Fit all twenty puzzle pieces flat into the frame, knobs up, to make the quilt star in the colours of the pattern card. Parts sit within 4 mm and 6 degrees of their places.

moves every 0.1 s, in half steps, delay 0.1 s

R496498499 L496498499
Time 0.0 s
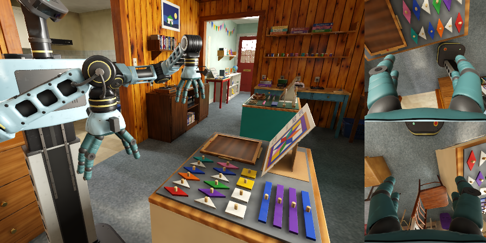C518 R454563364500600500568500573112t519434631i519566631m481566631r481434631e387538343 L509543466500600500432500427112t519566631i519434631m481434631r481566631e470521523

B501500502
B502501507
R498500501 B504503514
L499500502 B505505521
B507506528
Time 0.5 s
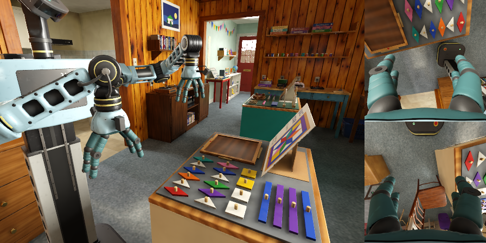C518 R459563367500600500566500576112t519434631i519566631m481566631r481434631e393538343 L510543471500600500434500424112t519566631i519434631m481434631r481566631e469521527

B509507535
B511509541
B513510547
B514511553
B515513558
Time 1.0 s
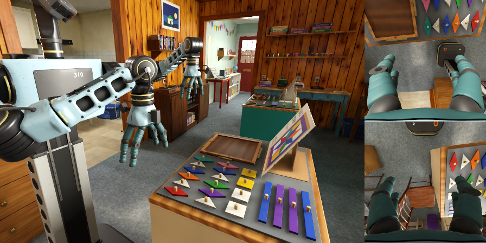C518 R479563383500600500552500585112t519434631i519566631m481566631r481434631e417538349 L512543494500600500448500415112t519566631i519434631m481434631r481566631e462521542

L496498501 B516514563
B518515567
B519516571
B519517575
B520517578
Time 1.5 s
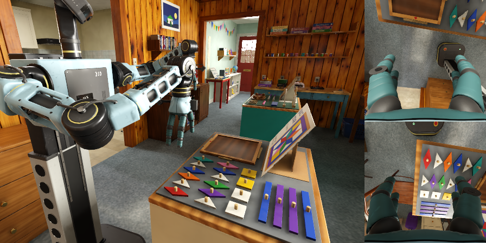C518 R504563415500600500528500596112t519434631i519566631m481566631r481434631e453538365 L507543530500600500472500404112t519566631i519434631m481434631r481566631e446521564

B520518580
B521518582
B521518583
B521519583
B521519582
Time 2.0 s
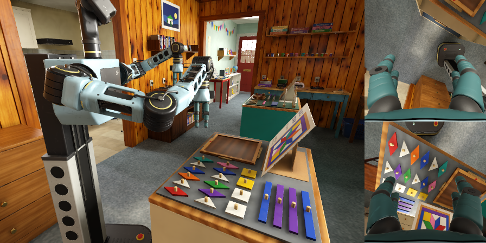C518 R521563459500600500497500600112t519434631i519566631m481566631r481434631e489538397 L488543570500600500503500400112t519566631i519434631m481434631r481566631e420521583

B521518582
B521518581
B521518579
B520517577
B518516574
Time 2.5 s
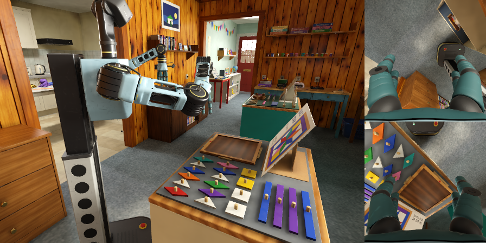C518 R525563506500600500467500594112t519434631i519566631m481566631r481434631e513538436 L460543602500600500533500406112t519566631i519434631m481434631r481566631e391521593

B518515570
B517514565
B516514561
B515513556
B513511550
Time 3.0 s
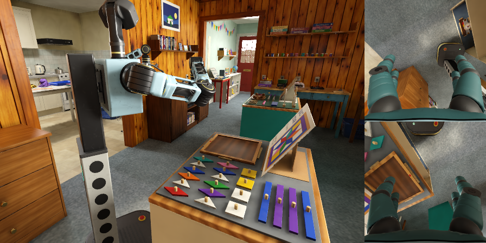C518 R517563543500600500445500583112t519434631i519566631m481566631r481434631e522538472 L430543620500600500555500417112t519566631i519434631m481434631r481566631e366521595

B511509544
B510508539
B509507532
B507505525
B505504518
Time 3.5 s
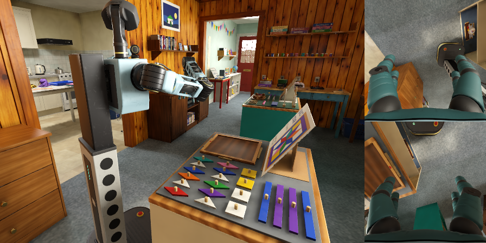C518 R508563562500600500434500575112t519434631i519566631m481566631r481434631e524538493 L412543626500600500566500425112t519566631i519434631m481434631r481566631e352521593

B503502512
hold
hold
hold
hold
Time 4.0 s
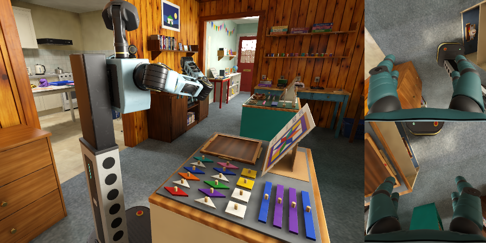C518 R507563565500600500432500574112t519434631i519566631m481566631r481434631e524538496 L410543627500600500568500426112t519566631i519434631m481434631r481566631e350521592

hold
hold
hold
hold
hold
R499508498e499508502 L501508498e502508501
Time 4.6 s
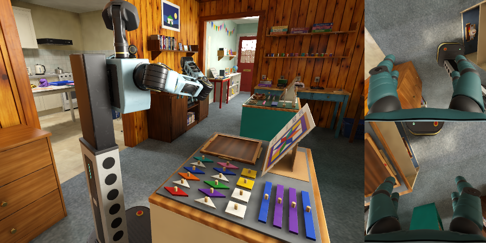C518 R507563565500600500432500574112t519434631i519566631m481566631r481434631e523538496 L410543627500600500568500426112t519566631i519434631m481434631r481566631e350521592

R499524498e499524502 L499524498e502524501
R501542498e498542501 L499542498e502542501
R501556496e498552499 L501554496e500550500
R501558496e498552499 L501556496e498550499
R499550496e500548500 L501550496e500546500
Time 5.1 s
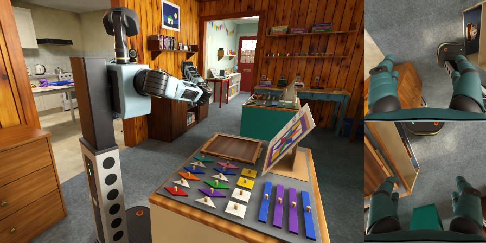C518 R507573565500600500432500574112t519434631i519566631m481566631r481434631e523547496 L410553627500600500568500426112t519566631i519434631m481434631r481566631e350530592

R499546498e499546502 L499546496e500546500
R499544498e499546504 L499544496e502546501
R501536498e499544504 L499536498e503544503
R501520496 L501520498
hold
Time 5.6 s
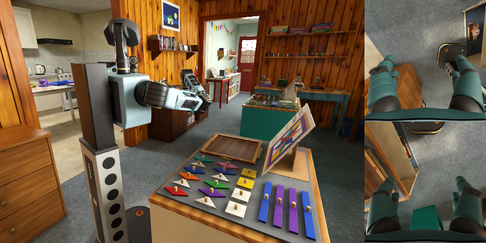C518 R507582565500600500432500574112t519434631i519566631m481566631r481434631e523557496 L410562627500600500568500426112t519566631i519434631m481434631r481566631e350540592

hold
hold
hold
hold
R512500472500504500500t500511500i500490500m500490500r500510500e519500478
R524500445502508499500t500512500i500488500m500488500r500512500e544492448
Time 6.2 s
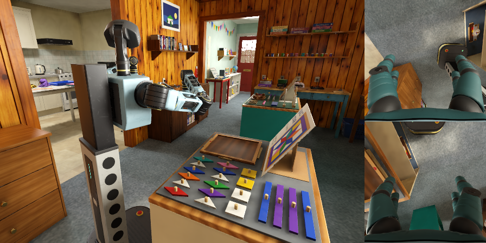C518 R507582565500600500432500574112t519434631i519566631m481566631r481434631e524557495 L410562627500600500568500426112t519566631i519434631m481434631r481566631e350540592

R539502414503512497500t500511500i500489500m500489500r500511500e563484418
R547504393502514499500t500510499i500490499m500490499r500510499e569472397
R552504384501516498500t500511500i500489500m500489500r500511500e568458378 L499498496
R553504380501518498500t500511500i500489500m500489500r500511500e559448369
R553506380501518498500t500512500i500489500m500489500r500511500e543448365
